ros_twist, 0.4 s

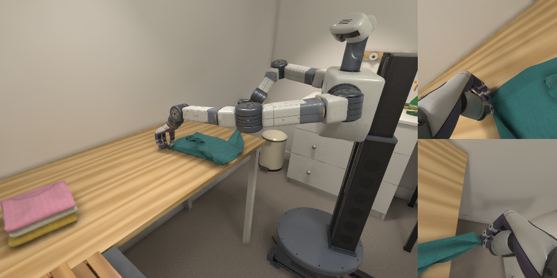R 510 -156 804, 0 0 -100, 71 -70 0, 0, tips 13 39 125, 22 50 126, 3 49 126, -12 47 121, -27 49 109. L 794 251 797, 0 0 -100, -98 18 0, 11, tips 15 -32 125, 21 -57 125, 4 -59 125, -12 -56 122, -28 -56 110. Base. Camera 232 1142 1315, 33 -85 -42, -93 -36 1

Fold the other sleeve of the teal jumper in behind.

right_twist: {linear: {x: 0.000, y: 0.000, z: 0.000}, angular: {x: 0.00, y: 0.00, z: 0.00}}
right_gripper: {position: 0.001}
right_thumb: {thumb_x: 0.000, thumb_y: 0.000, thumb_z: 0.000}
right_index: {index_x: 0.000, index_y: 0.000, index_z: 0.000}
right_middle: {middle_x: 0.000, middle_y: 0.000, middle_z: 0.000}
right_ring: {ring_x: 0.000, ring_y: 0.000, ring_z: 0.000}
right_little: {little_x: 0.000, little_y: 0.000, little_z: 0.000}
left_twist: {linear: {x: 0.000, y: 0.000, z: 0.000}, angular: {x: 0.00, y: 0.00, z: 0.00}}
left_gripper: {position: 0.000}
left_thumb: {thumb_x: 0.002, thumb_y: -0.016, thumb_z: -0.001}
left_index: {index_x: 0.000, index_y: 0.016, index_z: -0.001}
left_middle: {middle_x: 0.000, middle_y: 0.015, middle_z: 0.000}
left_ring: {ring_x: 0.000, ring_y: 0.015, ring_z: 0.000}
left_little: {little_x: -0.001, little_y: 0.012, little_z: 0.000}
cmd_vel: {linear: {x: 0.000, y: 0.000}, angular: {z: 0.000}}
